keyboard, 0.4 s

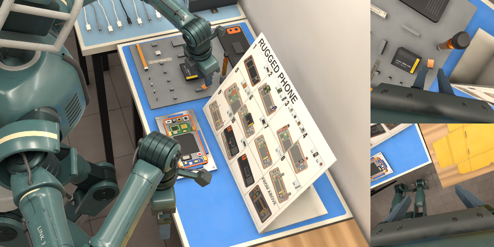R -24 1106 624, 0 100 0, 14 0 -99, 110. L 89 1304 1166, 15 98 11, 55 1 -83, 27. Base. Camera 1360, 2 79 61, 100 -2 0

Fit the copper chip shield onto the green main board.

L> d2 f14 w7 q3
